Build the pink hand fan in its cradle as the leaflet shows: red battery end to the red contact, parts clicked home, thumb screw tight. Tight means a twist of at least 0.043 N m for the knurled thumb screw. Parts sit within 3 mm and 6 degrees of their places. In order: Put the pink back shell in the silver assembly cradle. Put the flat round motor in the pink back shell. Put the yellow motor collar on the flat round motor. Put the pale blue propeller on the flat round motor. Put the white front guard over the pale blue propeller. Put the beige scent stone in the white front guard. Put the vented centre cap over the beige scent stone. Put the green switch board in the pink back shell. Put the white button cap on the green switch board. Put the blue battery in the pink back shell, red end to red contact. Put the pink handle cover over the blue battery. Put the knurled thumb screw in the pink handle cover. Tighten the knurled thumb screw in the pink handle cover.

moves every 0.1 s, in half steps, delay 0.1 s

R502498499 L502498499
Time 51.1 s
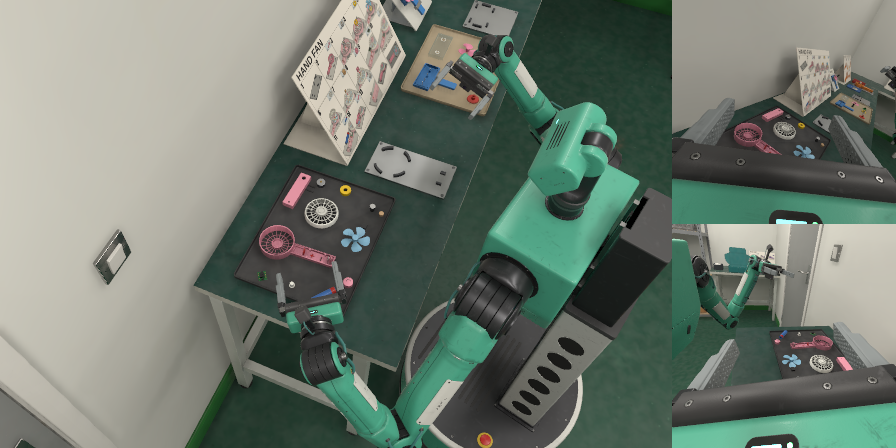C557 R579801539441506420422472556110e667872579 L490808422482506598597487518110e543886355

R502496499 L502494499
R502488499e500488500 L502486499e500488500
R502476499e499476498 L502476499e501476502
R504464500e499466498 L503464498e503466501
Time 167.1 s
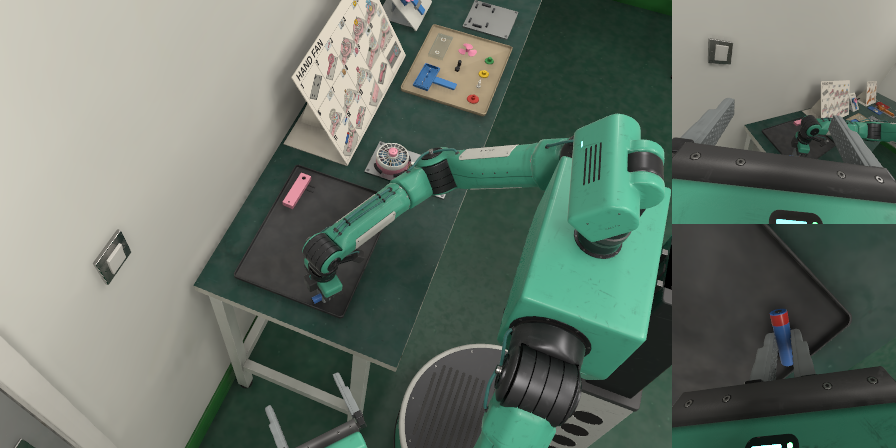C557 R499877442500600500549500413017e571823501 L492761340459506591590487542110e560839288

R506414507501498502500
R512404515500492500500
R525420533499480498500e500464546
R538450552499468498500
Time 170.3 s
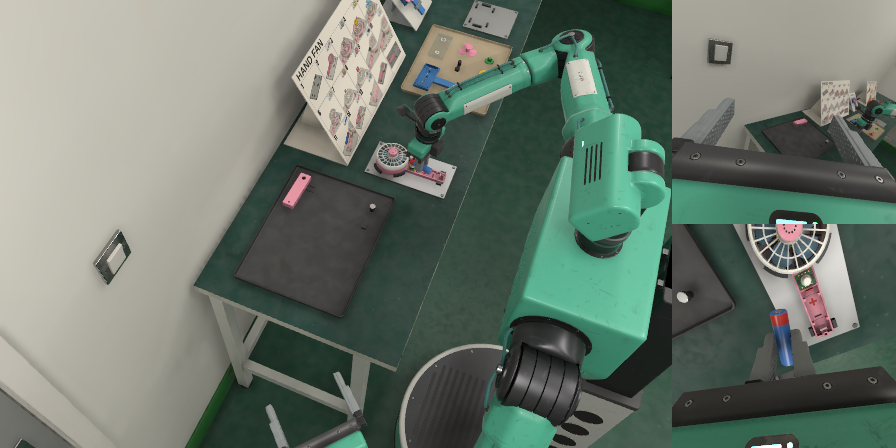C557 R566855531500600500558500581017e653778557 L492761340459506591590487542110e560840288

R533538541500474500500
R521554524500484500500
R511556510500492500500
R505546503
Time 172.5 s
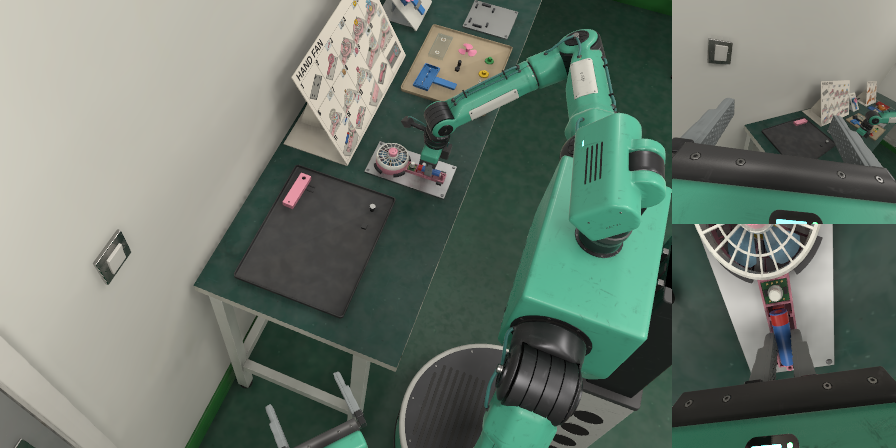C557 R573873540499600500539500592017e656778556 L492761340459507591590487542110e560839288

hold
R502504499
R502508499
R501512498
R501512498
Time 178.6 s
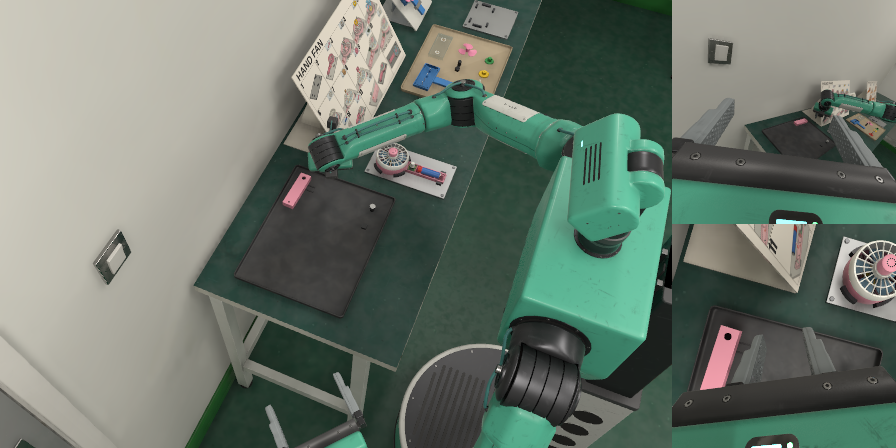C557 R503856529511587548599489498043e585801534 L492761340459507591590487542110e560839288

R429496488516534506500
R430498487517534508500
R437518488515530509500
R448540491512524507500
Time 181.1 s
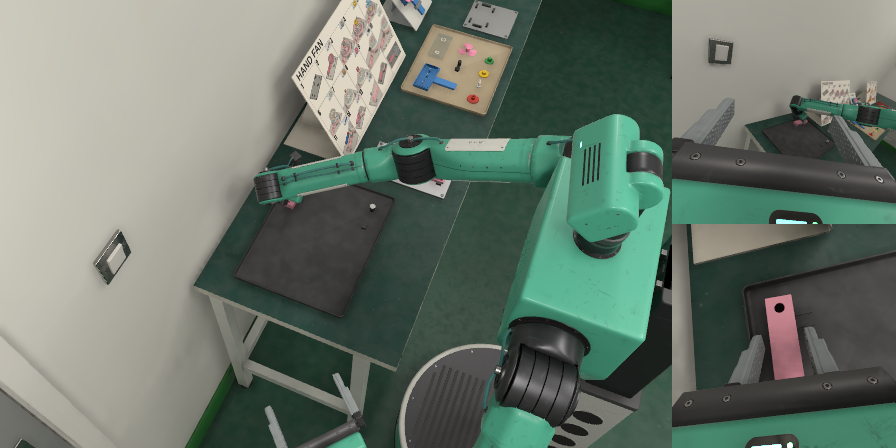C557 R480876525528579555590499456047e555804494 L492761340459506591590487542110e560840288

hold
R504496501501500502460
R505498503501500502460
R504498501500500500460
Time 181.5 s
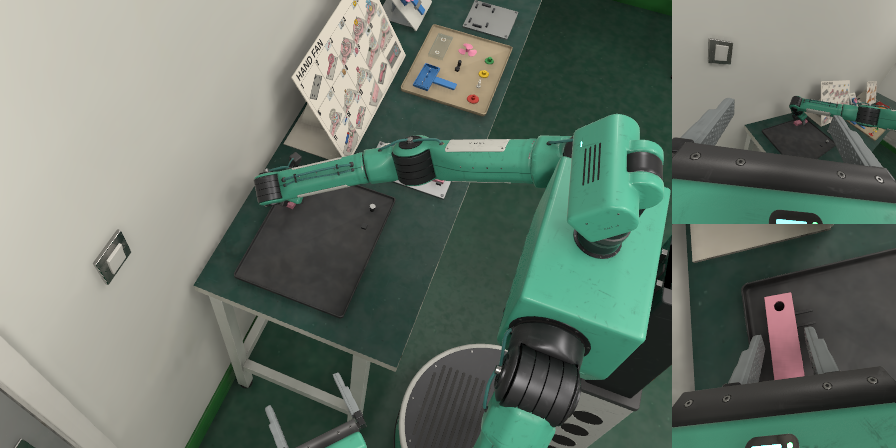C557 R480876525527579556590500457041e555804494 L492761340459506591590487542110e560839288

hold
R502498499
hold
hold
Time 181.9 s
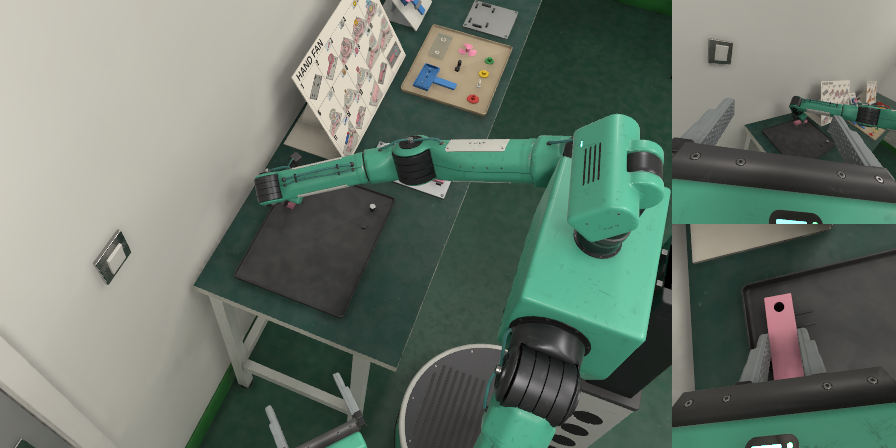C557 R480876525527579556590500457031e554804494 L492761340459506591590487542110e560839288

hold
R504474501
R506446500
R509418504498498501500e516470560
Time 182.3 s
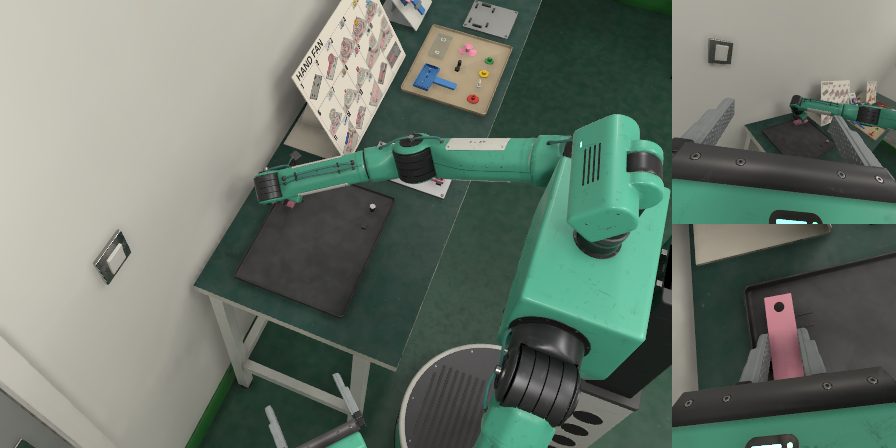C557 R480873525527578556590500457031e555804495 L492762340459506591590487542110e560840288

R518408506498494501500
R538420511500484500500
R561446513499472498500
R575474517499466498500
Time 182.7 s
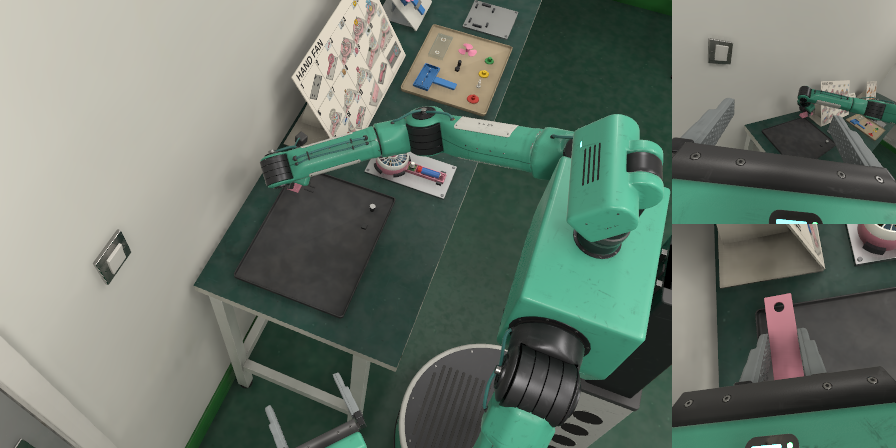C557 R485856526521579558594501465031e562799512 L492761340459506591590487542110e560840288

R577492517499464498500
R577500517499462498500
R576502515499462498500
R576502515498464499500
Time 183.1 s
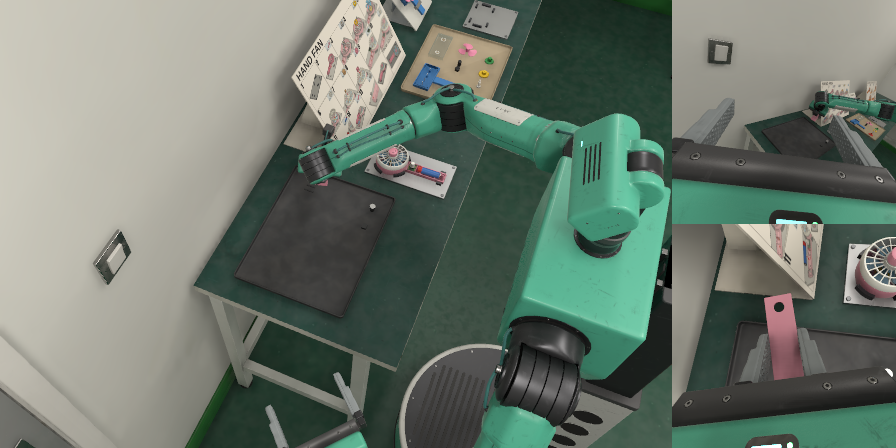C557 R501853530505578562600500492031e580800531 L492761340459506591590487542110e560840288

R574502516498464499500
R576502513499462498500
R574500514500462500500
R574498514500464500500
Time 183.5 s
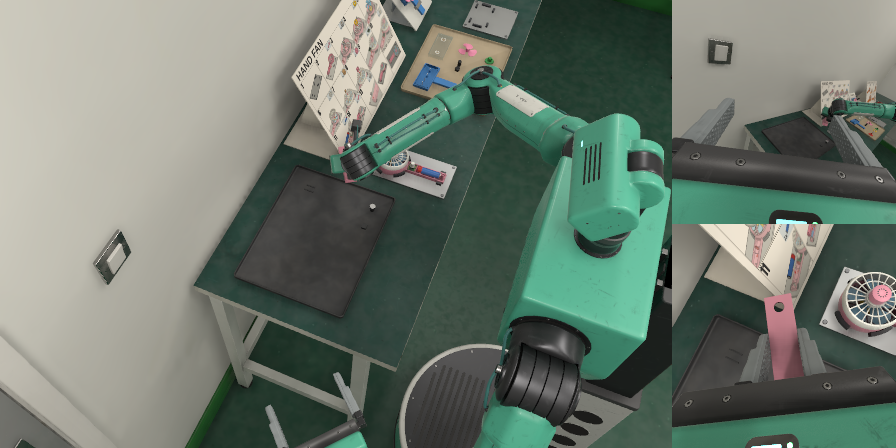C557 R516854533488578561598500520031e600797544 L492761340459506591590487542110e560840288

R574500514500464500500
R571500512500464500500
R573500512498464499500
R573498512498464499500
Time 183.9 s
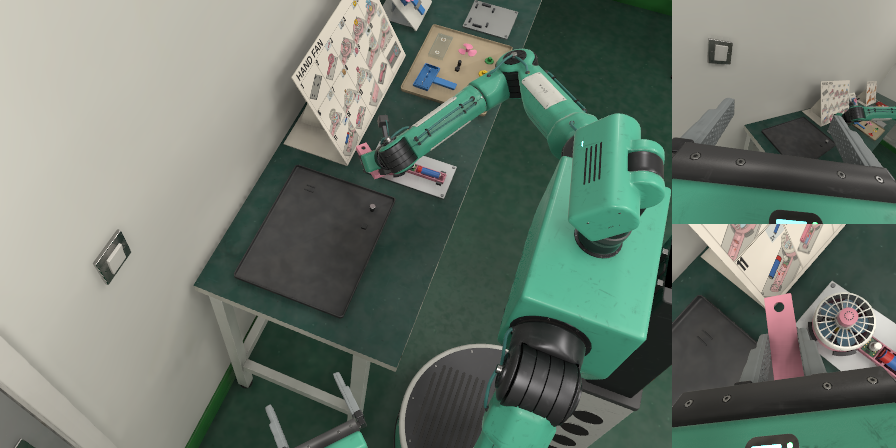C557 R531854536472578556589500545031e621792553 L492761340459506591590487542110e560840288

R575498511500462500500
R575500511500462500500
R575500509498464501500
R575498509498464501500
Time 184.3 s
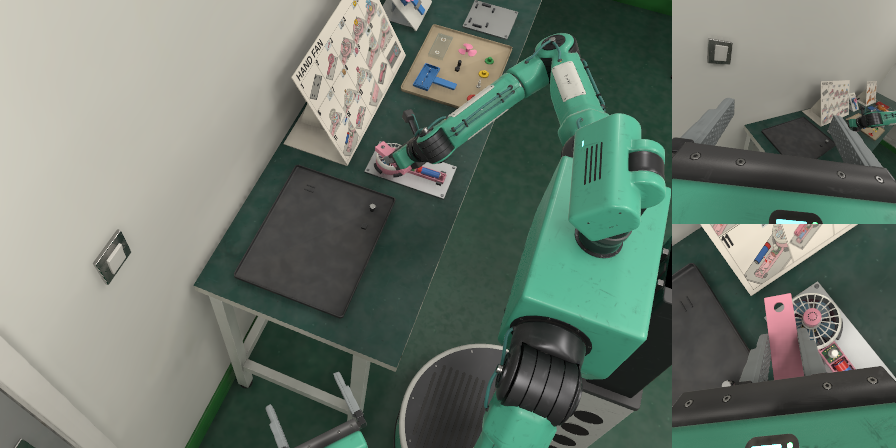C557 R547854538458578546573500568031e643783557 L492761340459506591590487542110e560840288

R574498507500462500500
R574500507500462500500
R574508507500464500500
R562526507498470501500
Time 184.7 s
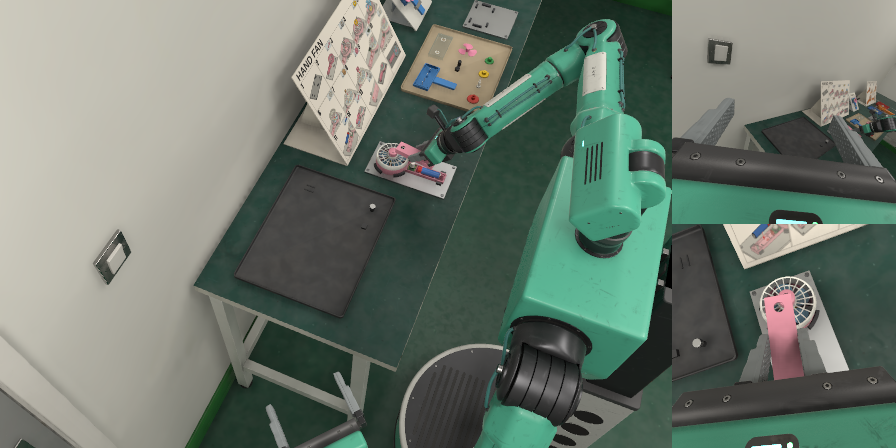C557 R562854540447578533552499585031e665770555 L492761340459506591590487542110e560840288

R545546505498478501500
R524552504500488500500
R510546499
R503526497
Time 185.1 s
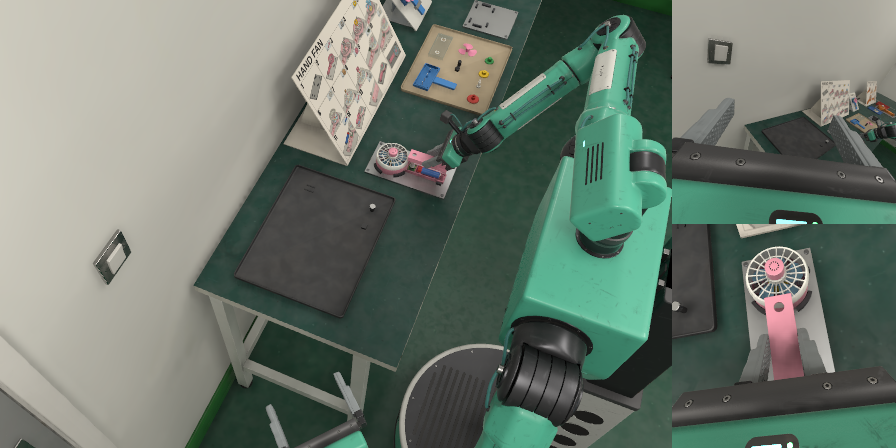C557 R570863541443578525540500592031e673765553 L492761340459507591590487542110e560839288

hold
hold
hold
hold
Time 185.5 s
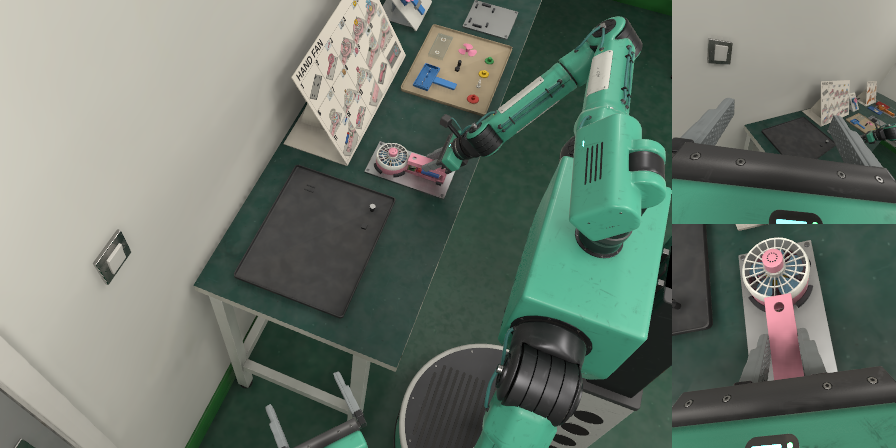C557 R570866541443578525540500592031e671767553 L492761340459507591590487542110e560839288

hold
hold
R499498498
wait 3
R502500501501500502500
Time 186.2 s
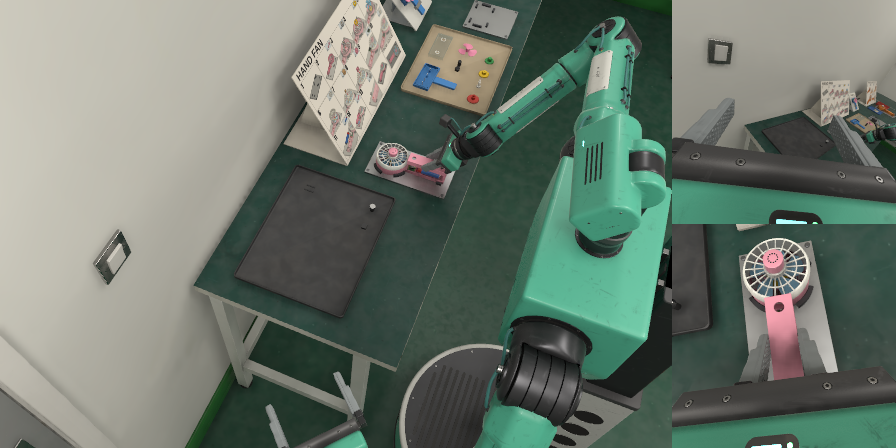C557 R570866541443578525540500592031e671767553 L492761340459507591590487542110e560839288

R502504501501498504500
R501512502
R500518500
R499520498
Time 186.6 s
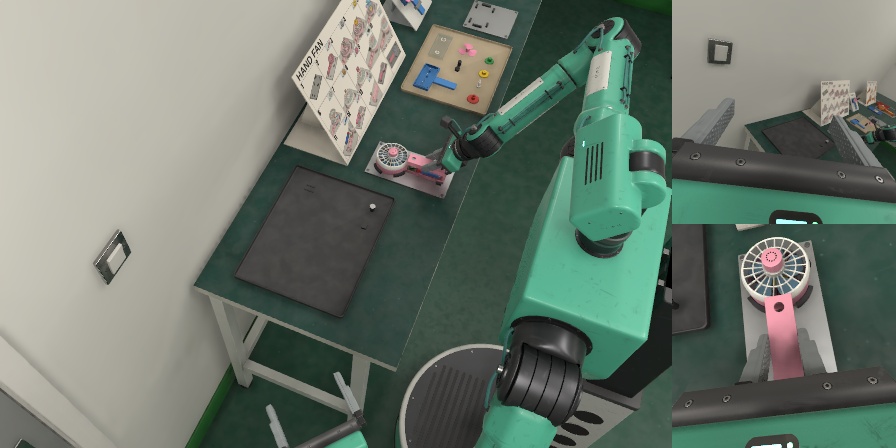C557 R570868542442577525539500592031e671768553 L492761340459507591590487542110e560839288

R500516500
R500508500
hold
R501500498
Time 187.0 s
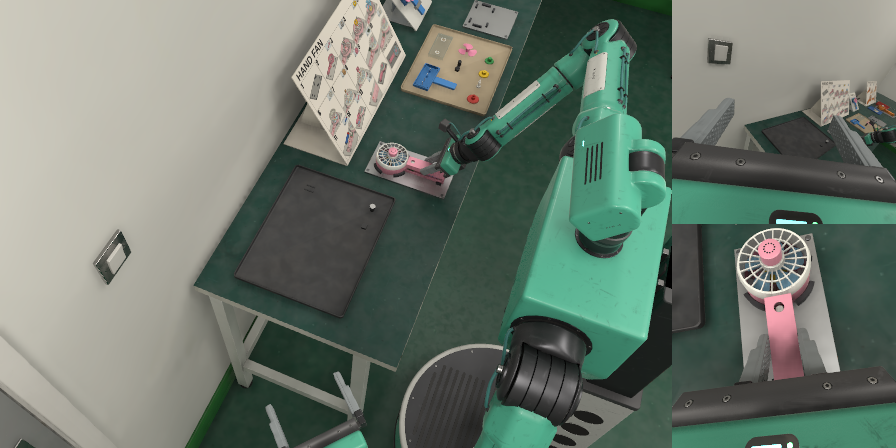C557 R570871542442577525539500592031e669770554 L492761340459507591590487542110e560839288

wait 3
R501500498
R501504498
R502506499
R502508499
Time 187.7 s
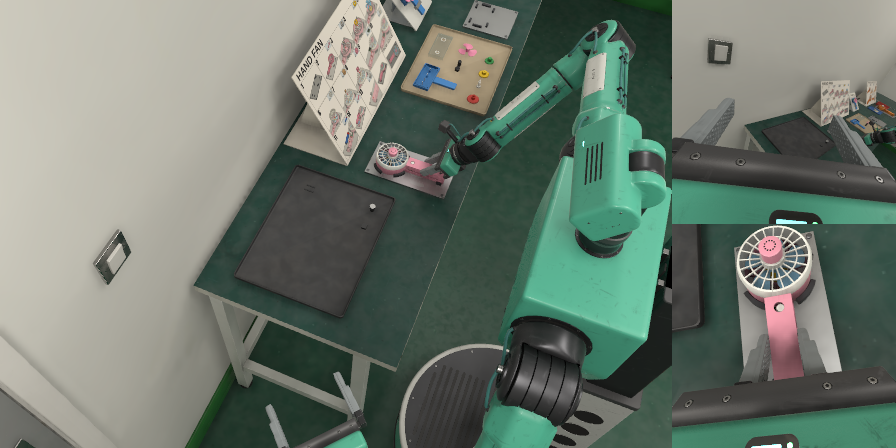C557 R570872542442577525539500592031e669770554 L492761340459507591590487542110e560839288

R502508499
R500504500
hold
hold
R500508500
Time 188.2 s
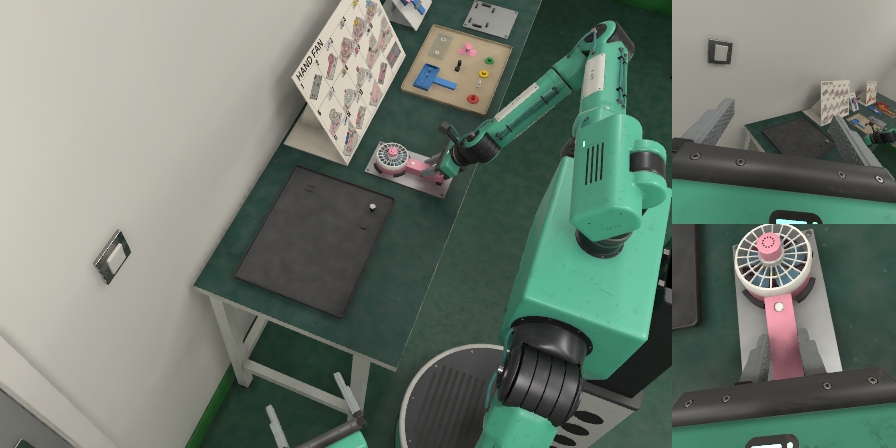C557 R570873542442577525539500592031e668771554 L492761340459506591590487542110e560839288

R500512500
R500516500
R498520501
hold
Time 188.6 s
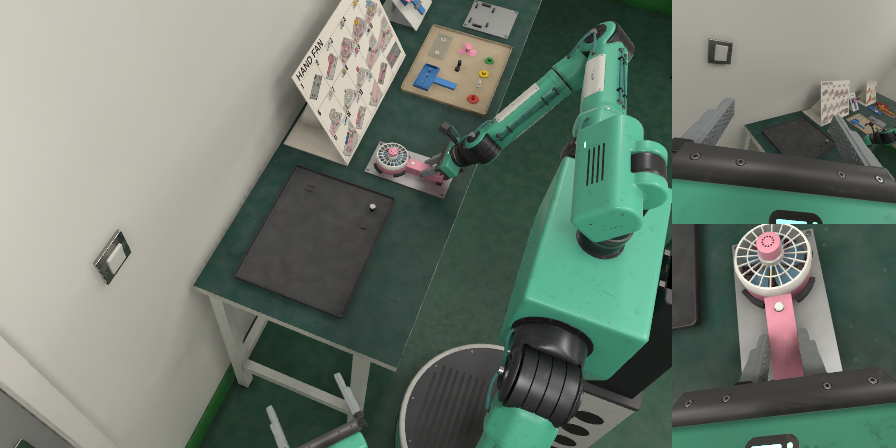C557 R570873542441577525539500592031e668771554 L492761340459506591590487542110e560839288

R498516501
R500508500
R500500500
R499496498
